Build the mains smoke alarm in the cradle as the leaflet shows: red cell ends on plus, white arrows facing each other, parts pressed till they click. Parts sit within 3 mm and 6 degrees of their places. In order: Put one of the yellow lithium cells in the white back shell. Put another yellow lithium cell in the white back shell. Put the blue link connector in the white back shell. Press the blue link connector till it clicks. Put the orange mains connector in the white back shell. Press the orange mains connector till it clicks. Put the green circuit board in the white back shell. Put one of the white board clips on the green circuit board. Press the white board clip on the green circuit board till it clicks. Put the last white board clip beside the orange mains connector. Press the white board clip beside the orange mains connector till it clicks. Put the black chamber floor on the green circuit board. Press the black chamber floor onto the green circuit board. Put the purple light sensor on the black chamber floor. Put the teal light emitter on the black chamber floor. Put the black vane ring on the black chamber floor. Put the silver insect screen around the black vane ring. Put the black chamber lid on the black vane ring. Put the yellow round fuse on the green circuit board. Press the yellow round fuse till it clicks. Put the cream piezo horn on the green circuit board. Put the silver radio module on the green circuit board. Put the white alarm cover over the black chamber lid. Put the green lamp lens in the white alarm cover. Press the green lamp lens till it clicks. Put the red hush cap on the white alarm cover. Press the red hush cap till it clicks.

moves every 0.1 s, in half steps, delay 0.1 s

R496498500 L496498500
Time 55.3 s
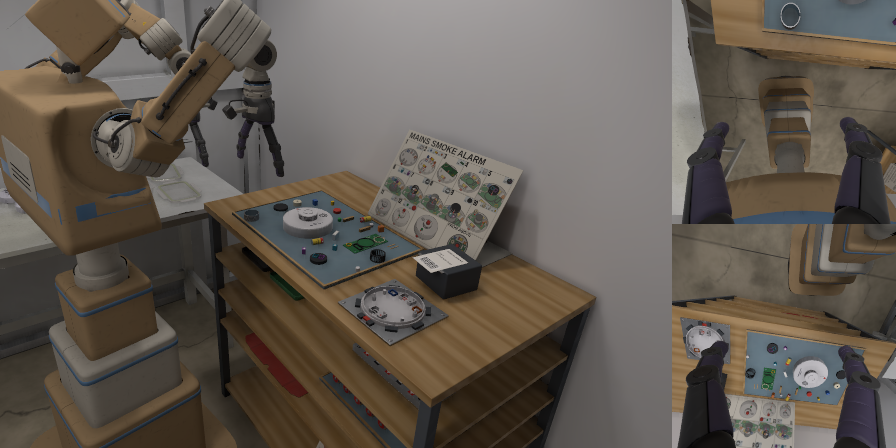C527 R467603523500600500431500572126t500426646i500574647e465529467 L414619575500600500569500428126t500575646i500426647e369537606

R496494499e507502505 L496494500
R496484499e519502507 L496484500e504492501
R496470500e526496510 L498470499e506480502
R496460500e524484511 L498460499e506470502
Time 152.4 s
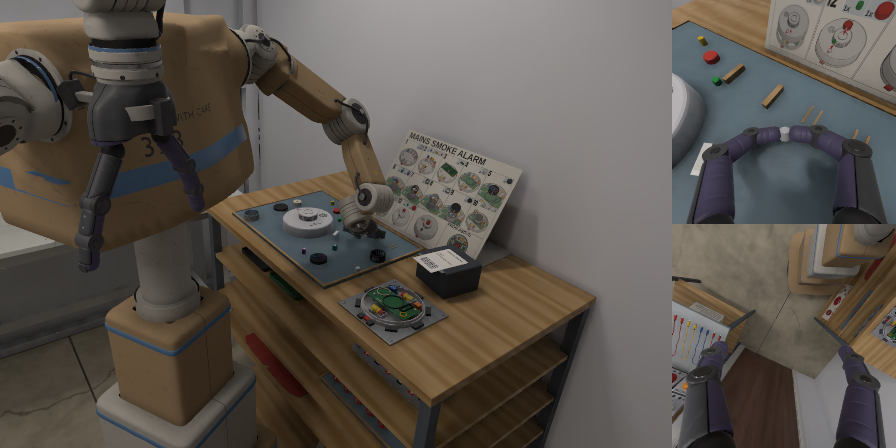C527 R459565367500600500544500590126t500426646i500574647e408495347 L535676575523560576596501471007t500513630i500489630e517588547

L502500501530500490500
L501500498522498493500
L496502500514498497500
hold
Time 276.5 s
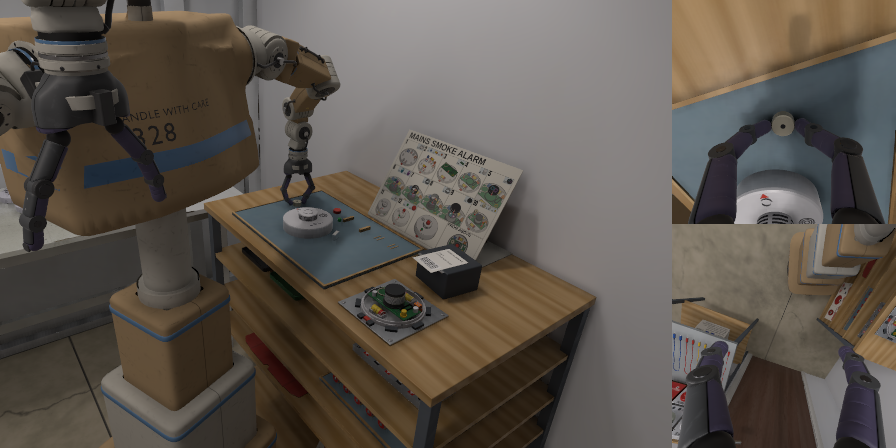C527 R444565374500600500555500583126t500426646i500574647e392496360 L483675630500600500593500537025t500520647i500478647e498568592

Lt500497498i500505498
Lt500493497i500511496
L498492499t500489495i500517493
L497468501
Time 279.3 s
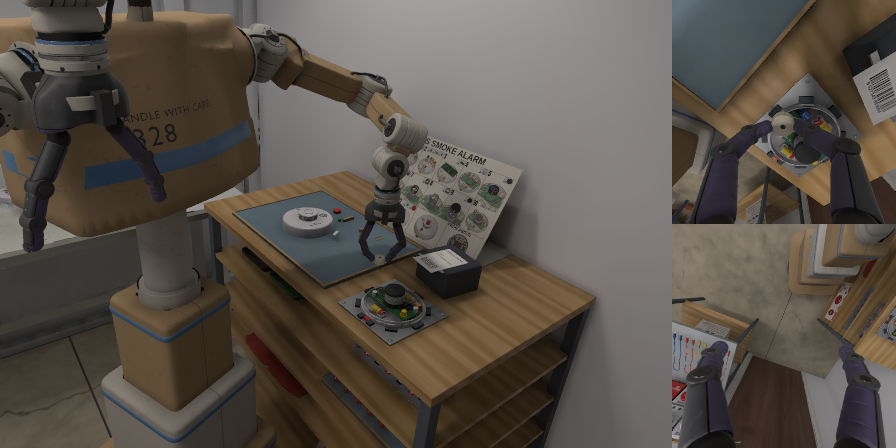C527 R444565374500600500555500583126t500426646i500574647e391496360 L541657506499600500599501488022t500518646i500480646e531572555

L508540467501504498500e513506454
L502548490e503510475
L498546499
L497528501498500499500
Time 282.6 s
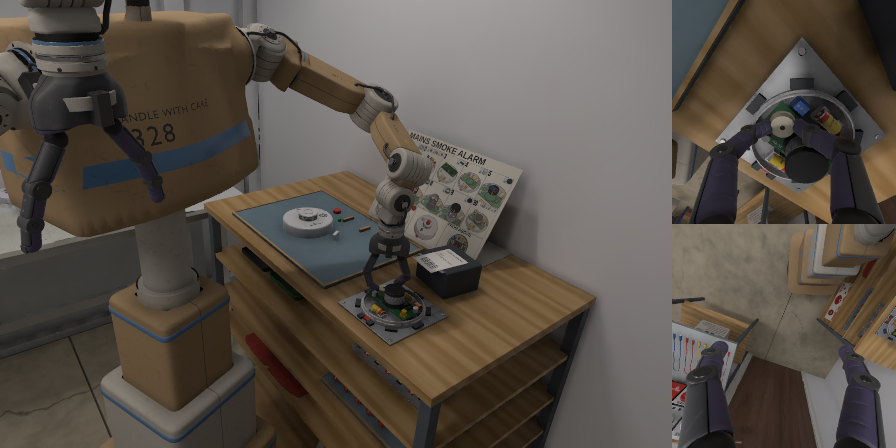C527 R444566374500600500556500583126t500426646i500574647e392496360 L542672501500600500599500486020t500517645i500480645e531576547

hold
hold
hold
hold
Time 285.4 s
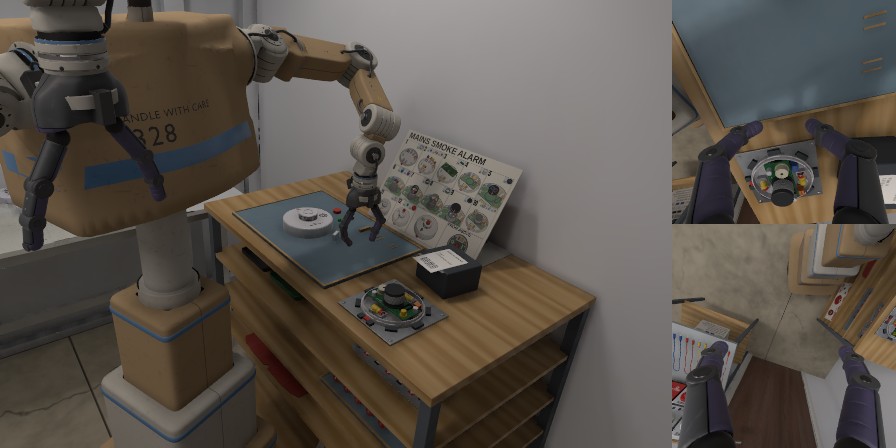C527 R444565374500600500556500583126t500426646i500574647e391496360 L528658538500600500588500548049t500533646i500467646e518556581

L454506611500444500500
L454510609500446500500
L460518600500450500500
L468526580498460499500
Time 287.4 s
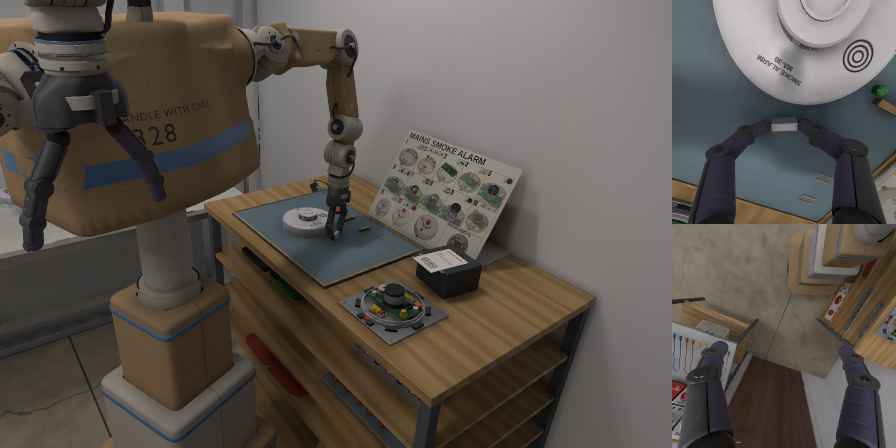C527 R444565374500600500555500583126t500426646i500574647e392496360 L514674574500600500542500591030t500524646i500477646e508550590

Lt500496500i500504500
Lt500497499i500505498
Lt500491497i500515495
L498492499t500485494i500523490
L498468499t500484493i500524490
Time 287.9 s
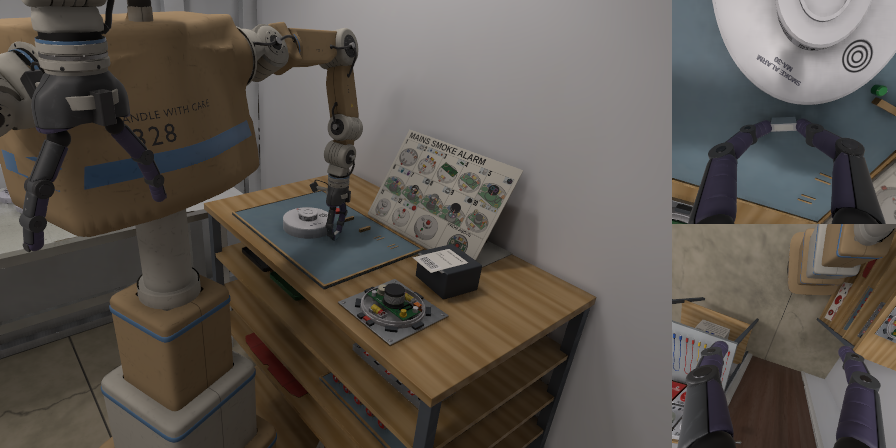C527 R444565374500600500555500583126t500426646i500574647e392496360 L514673574500600500542500591025t500521646i500479646e508549590

L498444499t500483493i500524490
L502438488500502500500
L510444474500506500500
L525460441500512500500
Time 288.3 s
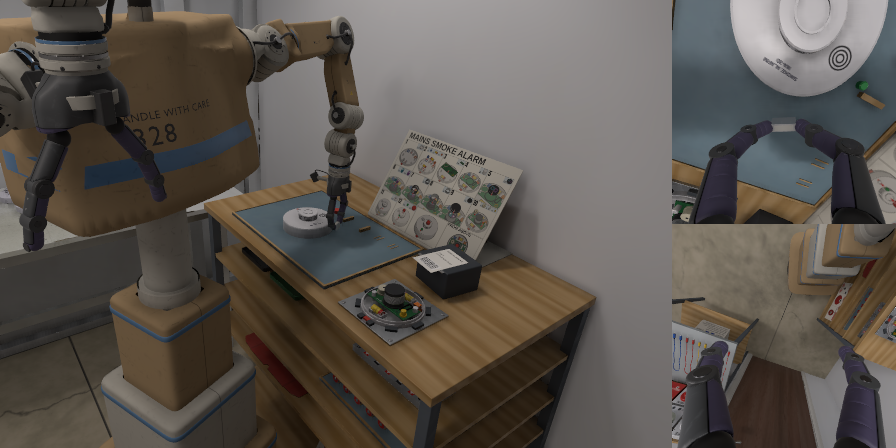C527 R444565374500600500556500583126t500426646i500574647e392496360 L515663572500600500543500590024t500520645i500480646e504541593

L538472410500516500500
L544482395500518500500
L547488387500518500500
L546492389500518500500
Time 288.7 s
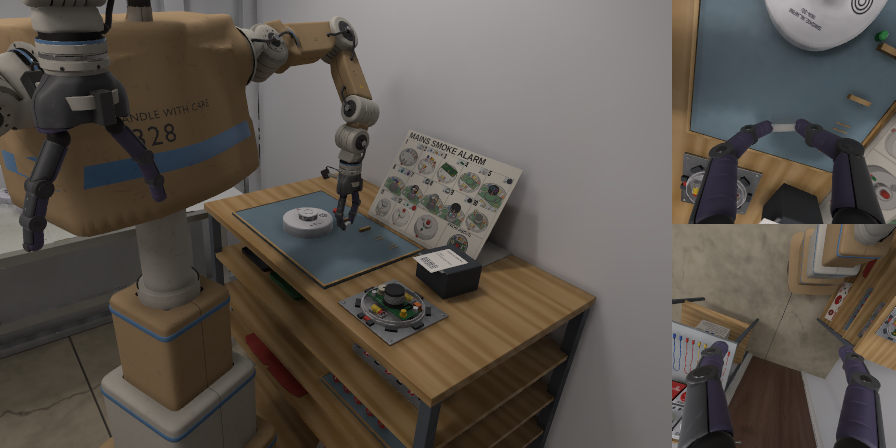C527 R444565374500600500556500583126t500426646i500574647e392496360 L522658556500600500552500586024t500520645i500480646e509546590

L544490388500518500500e563558434
L544490388503518499500
L547490387503518499500
L547492387500518500500
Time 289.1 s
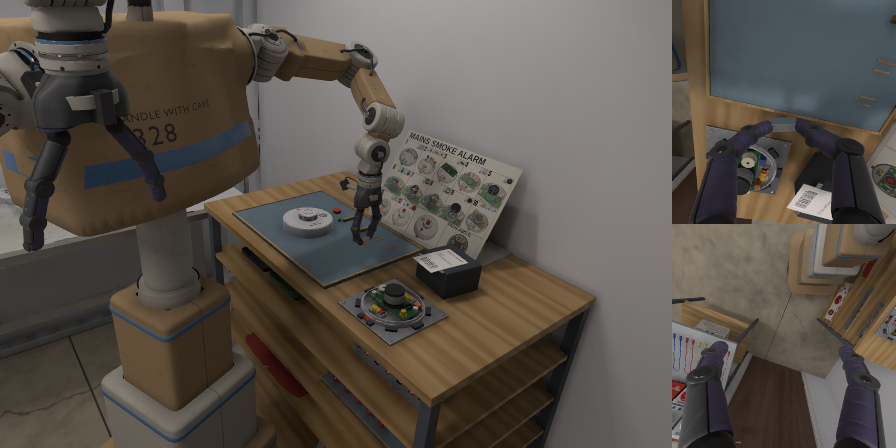C527 R444565374500600500555500583126t500426646i500574647e392496360 L533657532500600500563500578024t500520645i500480646e522559577

L544492388500518500500e552524398
L543492388501518498500e551502387
L546492389501518498500e543496381
L546498396501516498500e528500387
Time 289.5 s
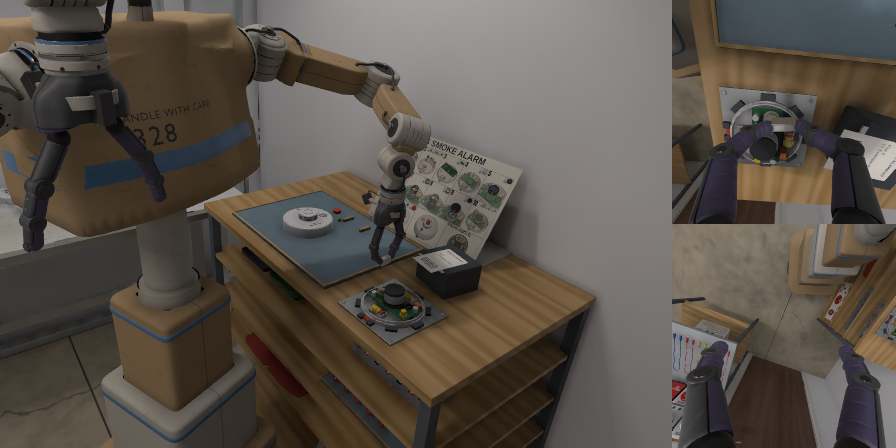C527 R444565374500600500555500583126t500426646i500574647e391496360 L545655505500600500574500567024t500520645i500480646e536564548

L539508402499516497500
L526522431499512497500
L513538464500508500500
L504548489
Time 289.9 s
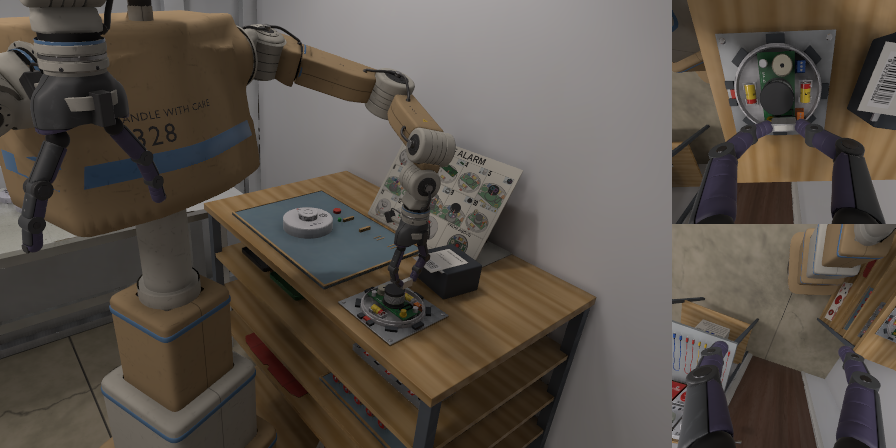C527 R444566374500600500555500583126t500426646i500574647e391495360 L553659486500600500581500559024t500520645i500480646e537567530

L498548499499500497500
L497530503
hold
L499498502
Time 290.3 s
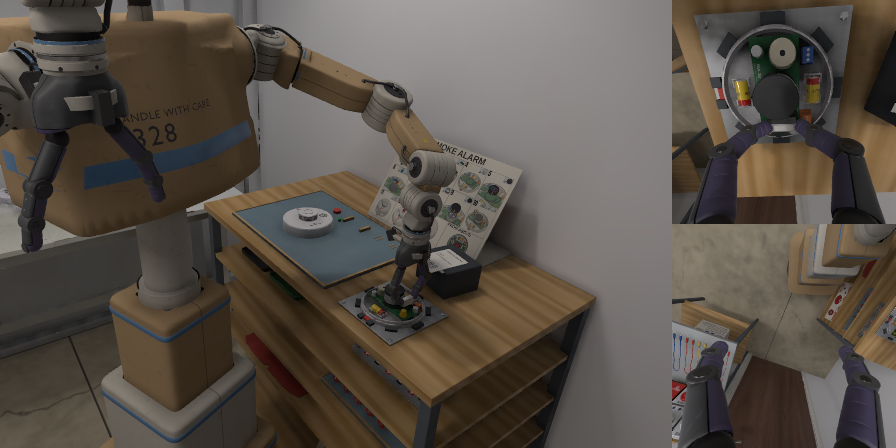C527 R444565374500600500555500583126t500426646i500574647e391495360 L553667486500600500581500559024t500520645i500480646e536570528

hold
L497498501
L497500503500498500500
L499502504
L499504504498498499500
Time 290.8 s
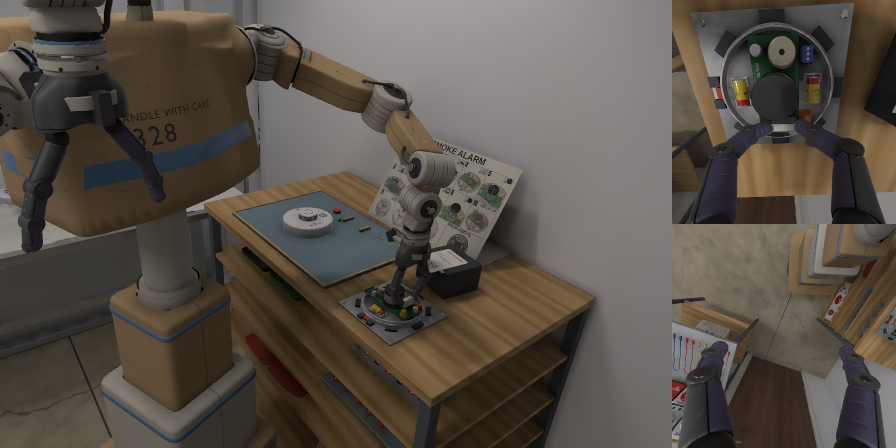C527 R444565374500600500555500583126t500426646i500574647e391495360 L554668486500600500580500559024t500520645i500480646e536571528

L497508501
L497508501
L497508501
L497496501
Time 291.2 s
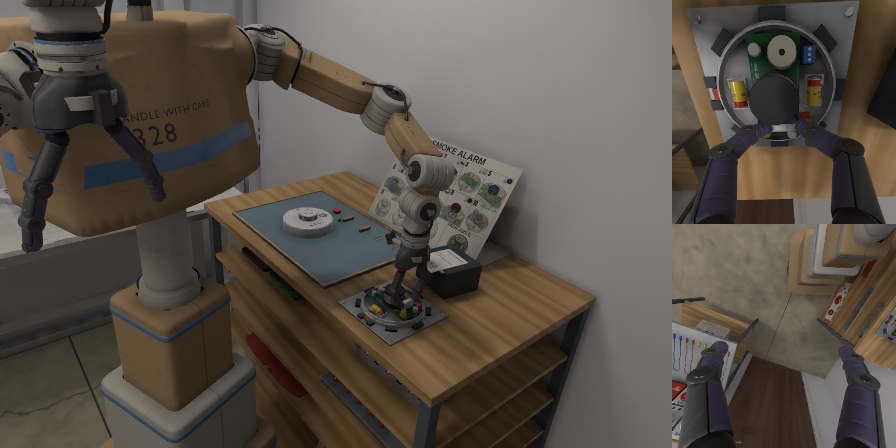C527 R444565374500600500555500583126t500426646i500574647e391495360 L554670486500600500580500560024t500520645i500480646e535572528

hold
hold
hold
hold
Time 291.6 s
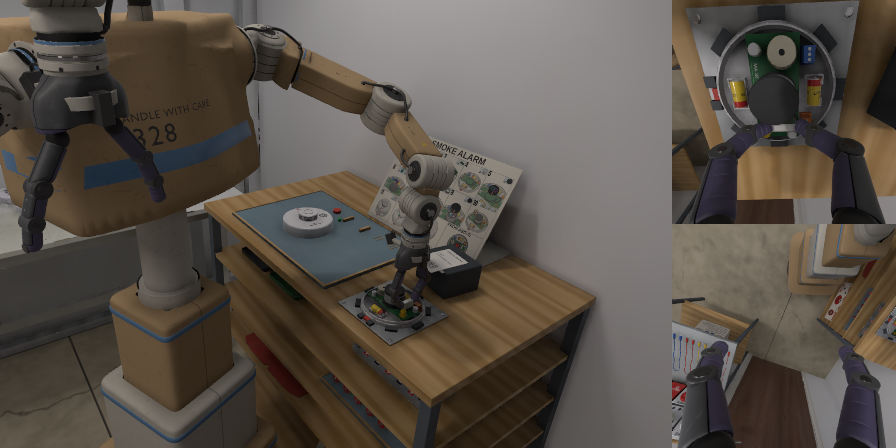C527 R444565374500600500555500583126t500426646i500574647e391495360 L554670486500600500580500560024t500520645i500480646e535571529

hold
hold
L497498501502500501500
L497500501502502501500
L497502501
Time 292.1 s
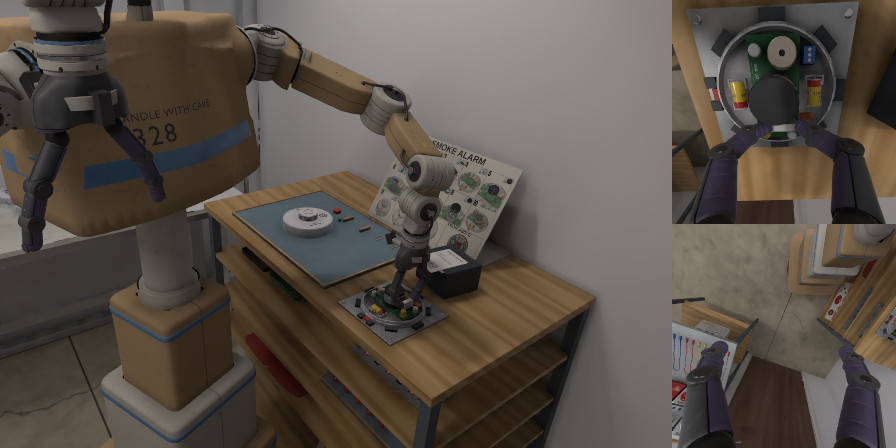C527 R444565374500600500555500583126t500426646i500574647e391495360 L553670486500600500581500559024t500520645i500480646e535572528

L497506501
L497508501
L497508503
L497496501
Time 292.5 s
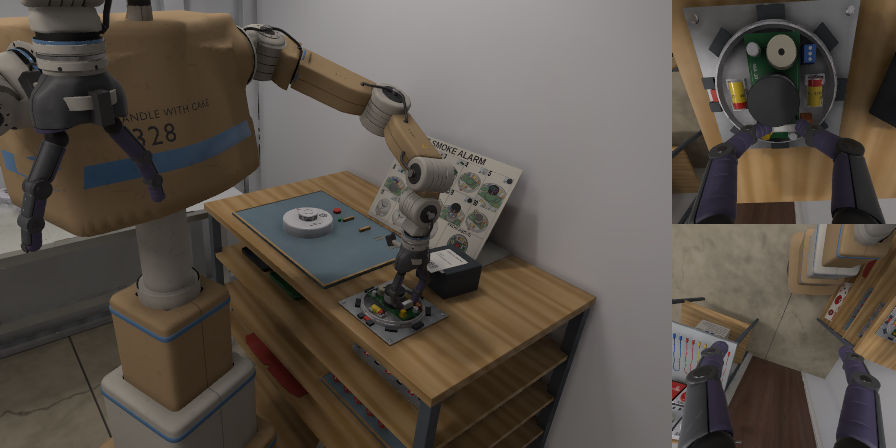C527 R444565374500600500555500583126t500426646i500574647e391495360 L553671486500600500581500559024t500520645i500480645e535572527

hold
hold
hold
hold
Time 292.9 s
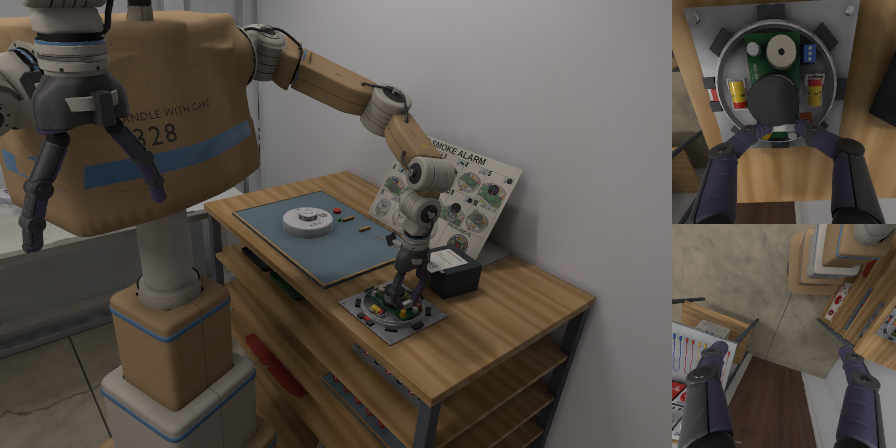C527 R444565374500600500555500583126t500426646i500574647e391495360 L554670486500600500581500559024t500520645i500480646e535572527

hold
L497500503t500481493i500528488
L497502503t500477490i500534484
L497506503t500476489i500535483
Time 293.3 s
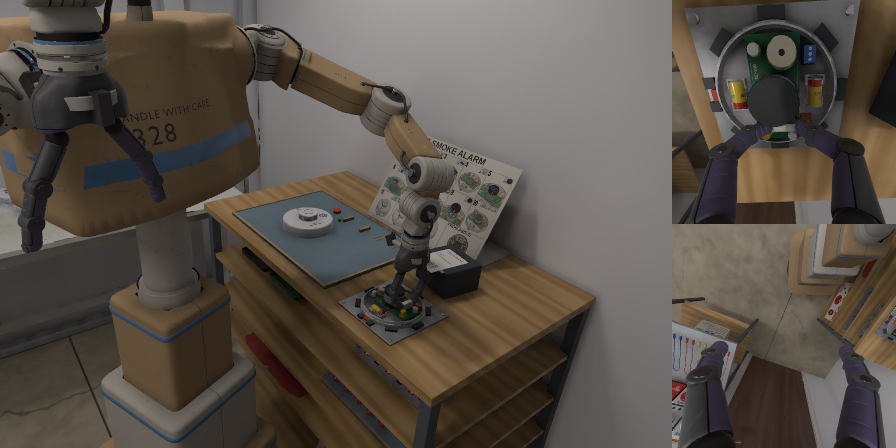C527 R444565374500600500555500583126t500426646i500574647e391495360 L553670486500600500581500559024t500520645i500480645e535572528

L497512501
L497514503
L497516503
L497516503
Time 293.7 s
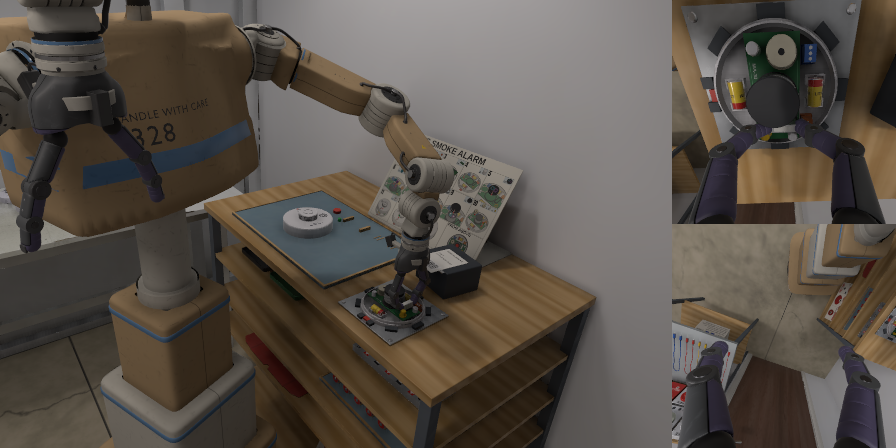C527 R444565374500600500555500583126t500426646i500574647e391495360 L554671486500600500581500559023t500520645i500480645e535572527

hold
L497504503
L497494503
L497494503
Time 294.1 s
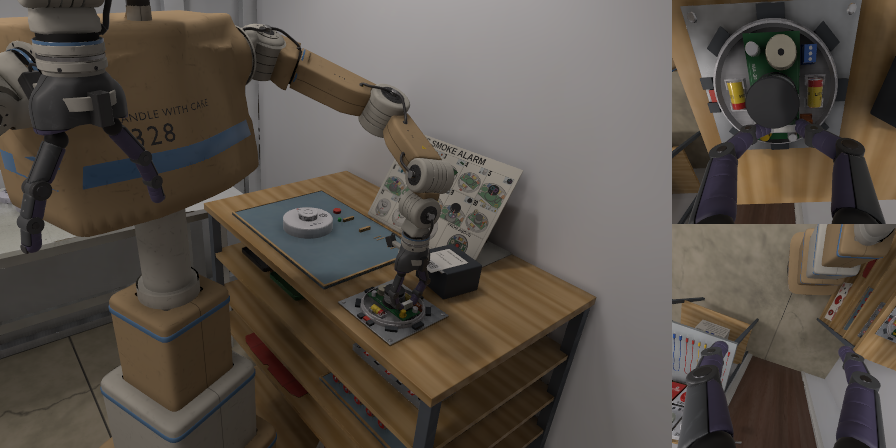C527 R444566374500600500556500583126t500426646i500574647e392496360 L554671486500600500581500559023t500520645i500480646e535572527

hold
hold
hold
hold
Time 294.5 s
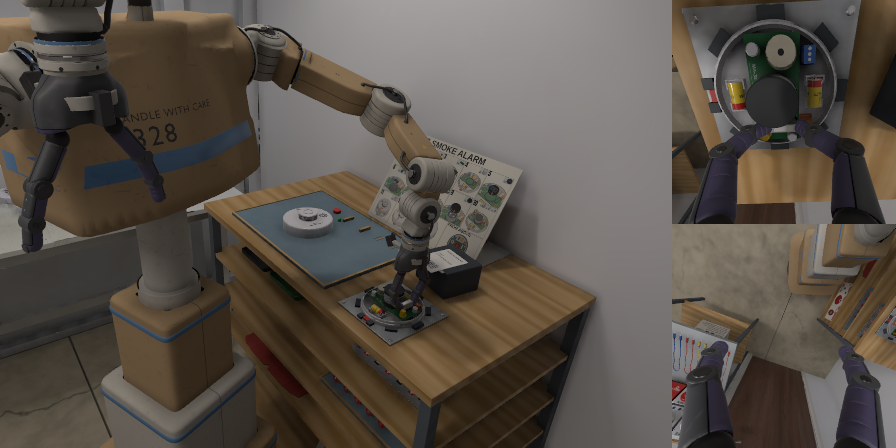C527 R444565374500600500555500583126t500426646i500574647e391495360 L553671486500600500581500559023t500520645i500480646e535572528

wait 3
L497496503
hold
hold
Lt500482493i500528488
Lt500494498i500510497
Lt500501500i500499500
Lt500503500i500497500
Lt500504500i500495500
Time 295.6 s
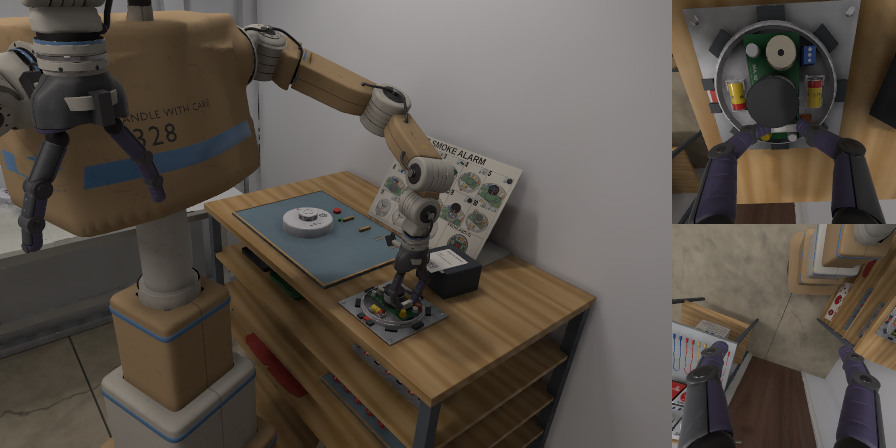C527 R444565374500600500555500583126t500426646i500574647e391495360 L553671486500600500581500559028t500523645i500478646e535572528

Lt500517500i500482500
Lt500523500i500477500
Lt500518500
Li500490500
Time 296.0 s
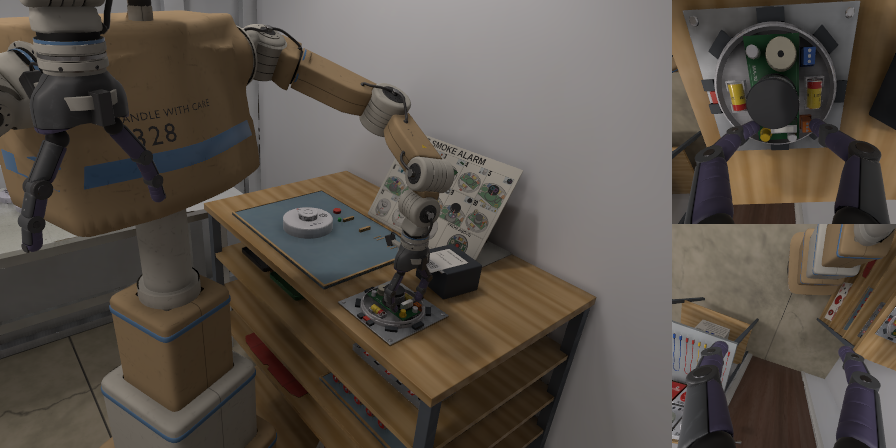C527 R444565374500600500555500583126t500426646i500574647e391495360 L553671486500600500581500559070t500544645i500457646e535572528

hold
hold
hold
L497492501t500501501
L497468501
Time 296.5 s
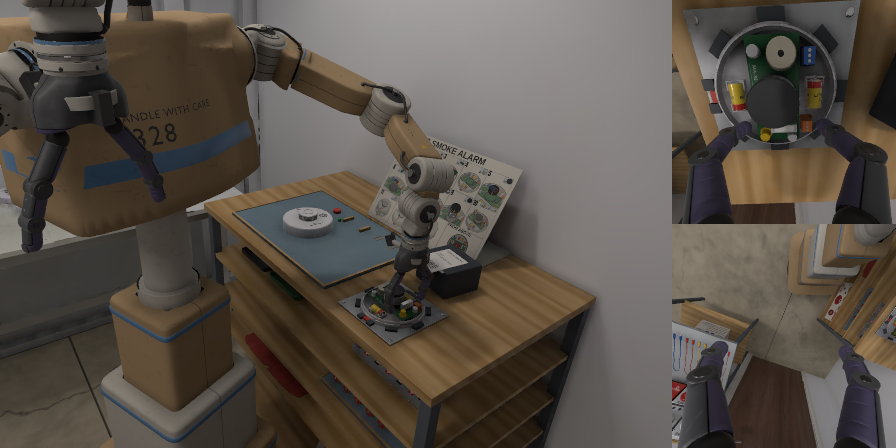C527 R444565374500600500555500583126t500426646i500574647e391495360 L553670486500600500581500559076t500547646i500454646e535572528

L497444503
L496438509
L493446525
L480460559501498503500
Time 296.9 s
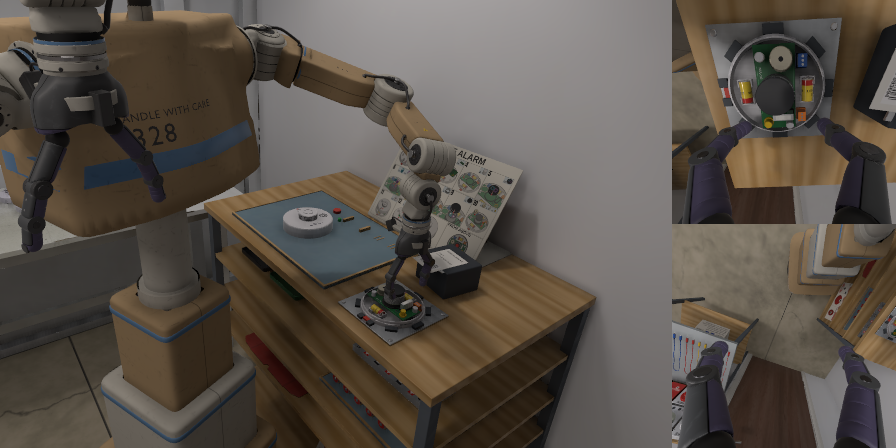C527 R444565374500600500555500583126t500426646i500574647e391495360 L553660488501600500581500559077t500547646i500454646e537568532

L470474591
L463486610500498500500
L456492616500498500500
L452496615499498502500
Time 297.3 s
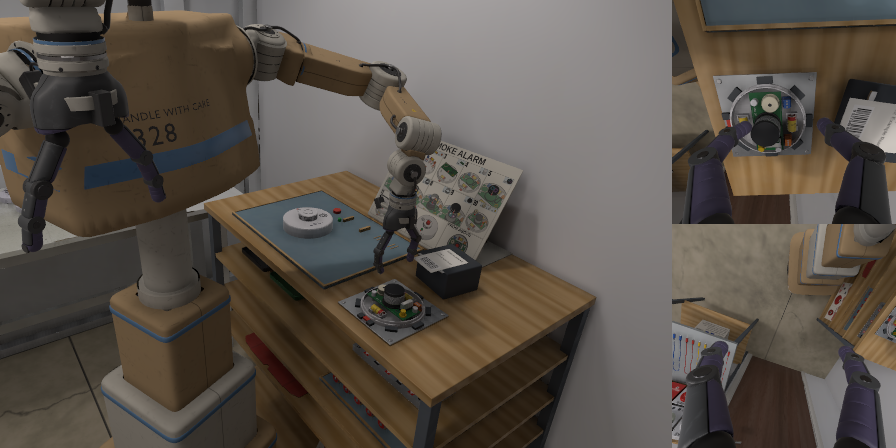C527 R444565374500600500555500583126t500426646i500574647e391496360 L546655507501600500580499560077t500547646i500454646e535564550

L450498609499498502500
L446498608
L444496607501498503500
L440496608501496503500
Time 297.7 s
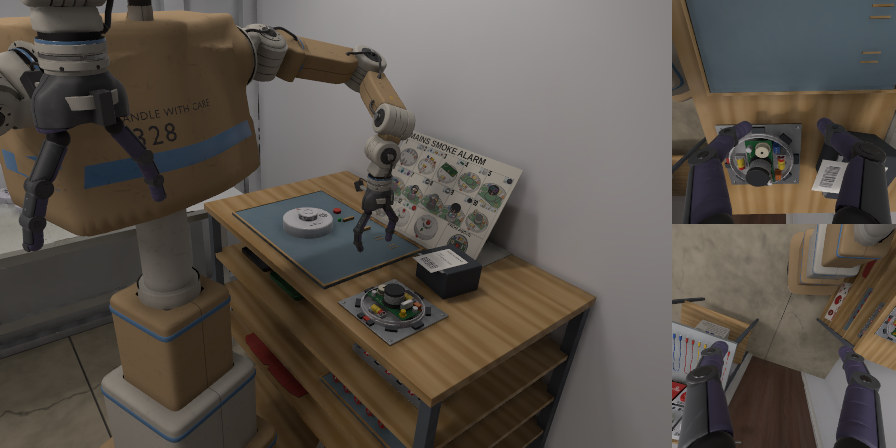C527 R444565374500600500556500583126t500426646i500574647e391495360 L535655531500600500579500561077t500547646i500454646e525559572

L439496605
L436496602500498500500
L434498601
L430496600498496499500e427444547
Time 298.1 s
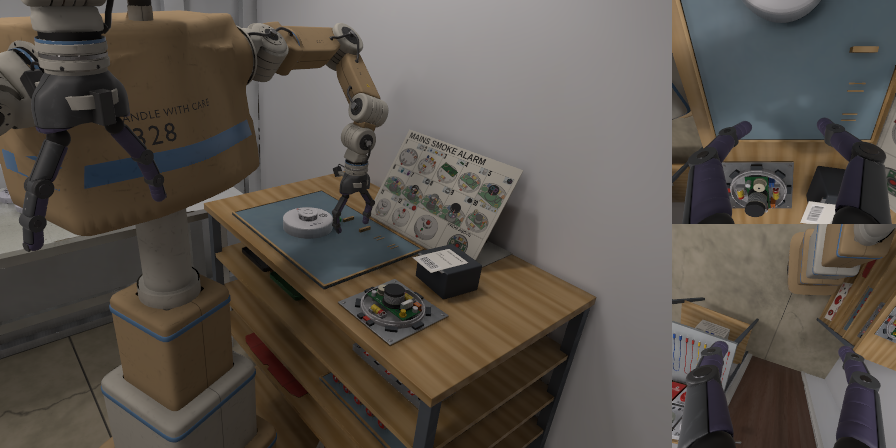C527 R444565374500600500555500583126t500426646i500574647e392495360 L522655554500600501578500563077t500547646i500454646e511548588

L428496599e426446538
L425496596e434448526
L423498597499498502500e442456519
L425504591500496500500
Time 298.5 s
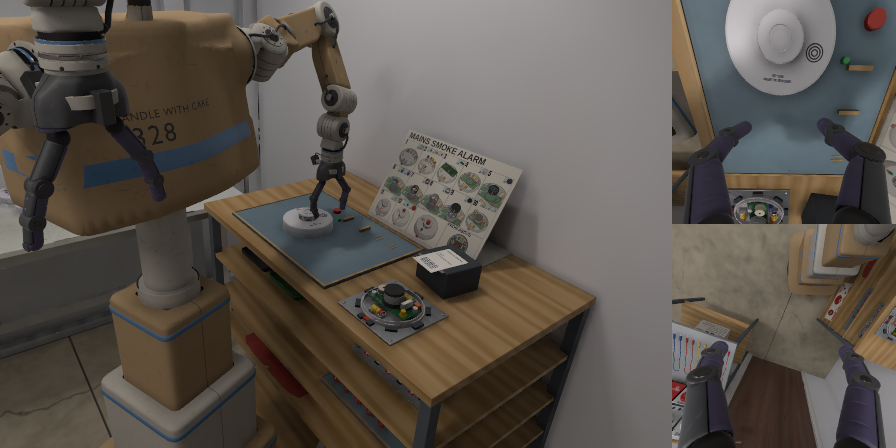C527 R444565374500600500556500583126t500426646i500574647e392495360 L507655575500600500577500564077t500547646i500454646e495536597

L430510583
L448518559
L470526534
L486518514
